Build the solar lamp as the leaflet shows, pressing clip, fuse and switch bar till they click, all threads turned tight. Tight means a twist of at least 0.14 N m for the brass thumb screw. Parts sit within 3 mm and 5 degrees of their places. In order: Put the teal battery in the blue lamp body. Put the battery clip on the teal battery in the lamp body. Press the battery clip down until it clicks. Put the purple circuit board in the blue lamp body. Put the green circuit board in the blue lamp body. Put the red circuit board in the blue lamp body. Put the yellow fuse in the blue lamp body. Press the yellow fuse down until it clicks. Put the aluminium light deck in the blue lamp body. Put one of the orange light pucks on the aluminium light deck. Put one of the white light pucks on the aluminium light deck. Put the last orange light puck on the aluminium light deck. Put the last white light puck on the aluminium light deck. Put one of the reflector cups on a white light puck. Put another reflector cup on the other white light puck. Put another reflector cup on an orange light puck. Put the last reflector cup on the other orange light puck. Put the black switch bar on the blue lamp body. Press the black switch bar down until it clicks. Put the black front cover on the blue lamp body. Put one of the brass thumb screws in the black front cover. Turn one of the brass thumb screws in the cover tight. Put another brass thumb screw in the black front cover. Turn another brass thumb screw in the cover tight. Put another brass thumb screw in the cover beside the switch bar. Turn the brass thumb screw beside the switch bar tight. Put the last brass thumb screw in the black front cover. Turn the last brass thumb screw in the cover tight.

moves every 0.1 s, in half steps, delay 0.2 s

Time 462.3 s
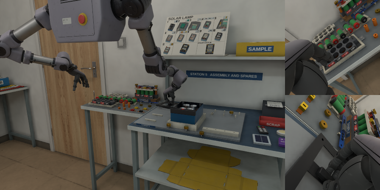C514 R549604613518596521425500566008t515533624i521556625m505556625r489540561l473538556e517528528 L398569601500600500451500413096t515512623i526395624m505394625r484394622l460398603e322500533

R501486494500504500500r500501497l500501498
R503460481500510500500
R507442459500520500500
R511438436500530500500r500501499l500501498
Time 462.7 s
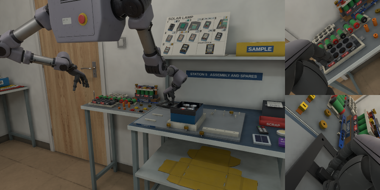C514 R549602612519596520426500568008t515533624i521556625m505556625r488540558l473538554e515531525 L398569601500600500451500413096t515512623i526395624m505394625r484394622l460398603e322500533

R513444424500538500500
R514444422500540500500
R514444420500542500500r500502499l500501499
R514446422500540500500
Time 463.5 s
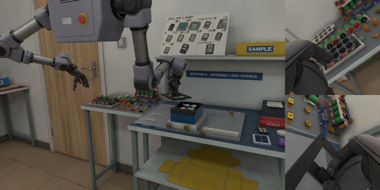C514 R554580583526596509468500595008t515533624i521556625m505556625r488543555l472540551e502546493 L398569601500600500451500413096t515512623i526395624m505394625r484394622l460398603e322499533

R514498422498540499500
R514498422498540499500
R515496423498540499500
R514496422500540500500
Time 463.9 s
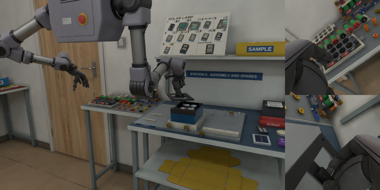C514 R557578566527596501497500600008t515533624i521556625m505556625r488543555l472540551e497547479 L398569601500600500451500413096t515512623i526395624m505394625r484394622l460398603e322499533

R515496423500540500500
R516498421500540500500
R515500423498538499500
R514504427498538499500
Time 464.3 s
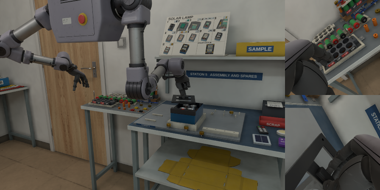C514 R560577550526596494525499597008t515533624i521556625m505556625r488543555l472540551e495546466 L398569601500600500451500413096t515512623i526395624m505394625r484394622l460398603e322499533

R510506447498528499500
R504504473500514500500
hold
hold
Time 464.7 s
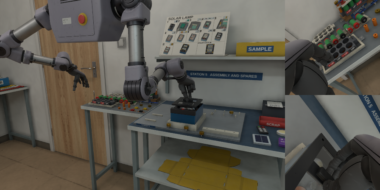C514 R563578537524596487546500589008t515533624i521556625m505556625r488543555l472540551e494545457 L398569601500600500451500413096t515512623i526395624m505394625r484394622l460398603e322500533

R499500502498500499500
hold
hold
hold
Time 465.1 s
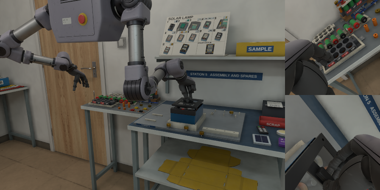C514 R563578536524596487547500588008t515533624i521556625m505556625r488543555l472540551e494545457 L398569601500600500451500413096t515512623i526395624m505394625r484394622l460398603e322500533

R503500499
R502504501501498498500
hold
R500504500
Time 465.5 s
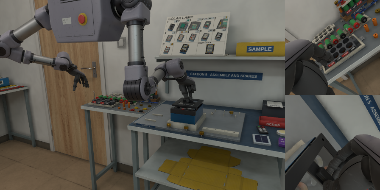C514 R563579537525596487546500589008t515533624i521556625m505556625r488543555l472540551e494545457 L398569601500600500451500413096t515512623i526395624m505394625r484394622l460398603e322500533

R500502500
R500506500
R500510500
R500510500m500485492
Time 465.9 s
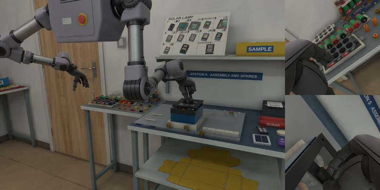C514 R563580537525596487546499589008t515533624i521556625m505556625r488543555l472540551e493545457 L398569601500600500451500413096t515512623i526395624m505394625r484394622l460398603e322500533

R500510500
R500510500
R500508500
hold
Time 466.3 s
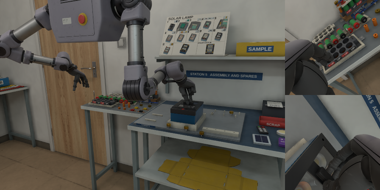C514 R563582537525596487546500589008t515533624i521556625m505555625r488543555l472540551e493545457 L398569601500600500451500413096t515512623i526395624m505394625r484394622l460398603e322500533

R500500500
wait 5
Rt501515495i499493497m500492496
R498500499t500501500i500499500m500499500
Rt500499500i500501500m500501500
hold
Rt500500499i500501500m500501500
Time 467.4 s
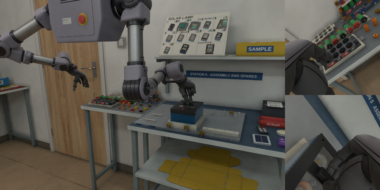C514 R563582537525596487546499589010t515531624i521557625m505556625r488543555l472540551e493545457 L398569601500600500451500413096t515512623i526395624m505394625r484394622l460398603e322500533

Rt500499500
Rt500496500i500505500m500504500
Rt500494500i501510499m500510499r500498504l500498504
Rt500496500i501511499r500499505l500499504
Rt500499500i501508500m500505500r500499505l500499505
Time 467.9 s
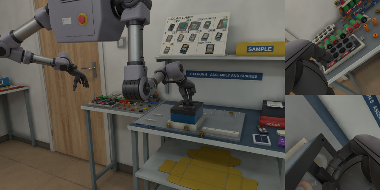C514 R563582536525596487546499589016t515528624i522560625m505559625r488543555l472540551e493545457 L398569601500600500451500413096t515512623i526395624m505394625r484394622l460398603e322500533

Rt500502500i500502501r500499506l500499505
Ri500498501
Rr500499504l500499503
Ri500498500r500499503
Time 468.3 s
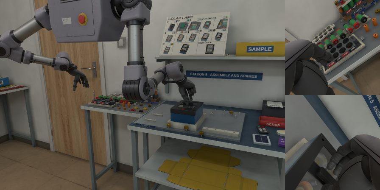C514 R563582536525596488546499589026t515526624i522568625m505566625r489541562l473538557e493545457 L398569601500600500451500413096t515512623i526395624m505394625r484394622l460398603e322500533

Ri500498500
R501490498t500496500i500503500m500504500
R501466494500504500500t500495500i500505500m500505500
R504454482502512501500
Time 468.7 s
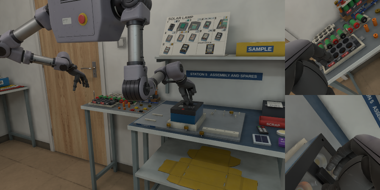C514 R563582536525596487546500589025t515527624i522567625m505567625r489540566l473538559e493545456 L398569601500600500451500413096t515512623i526395624m505394625r484394622l460398603e322500533

R506468465505524504500
R508488451505532507500
R509500444505536509500
R510504447505536509500
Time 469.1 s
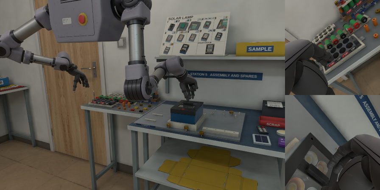C514 R564575530521597487558499581034t515523624i523571625m505571625r489540566l473538559e496543451 L398569601500600500451500413096t515512623i526395624m505394625r484394622l460398603e322500533

R510506447505536507500
R508508446506536505500
R509510444506538505500
R508510446508536506500
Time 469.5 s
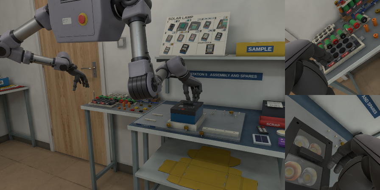C514 R565576519512598487578499563034t515523624i523572625m505571625r489540566l473538559e500538440 L398569601500600500451500413096t515512623i526395624m505394625r484394622l460398603e322499533

R508510446508538506500
R509514444509536504500
R508524446509536504500
R508540446507536504500
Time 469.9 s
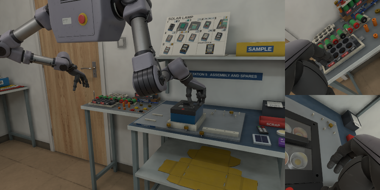C514 R567579508505599490591500541034t515523624i523572625m505571625r489540566l473538559e505531429 L398569601500600500451500413096t515512623i526395624m505394625r484394622l460398603e322499533

R508560444508538502500
R507572445511536501500
R508578444510536503500
R507562454508530502500
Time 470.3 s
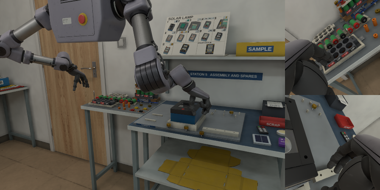C514 R568590497501600496599500516034t515523624i523572625m505571625r489540566l473538559e505527423 L398569601500600500451500413096t515512623i526395624m505394625r484394622l460398603e322500533

R503534475504518500500
hold
hold
hold
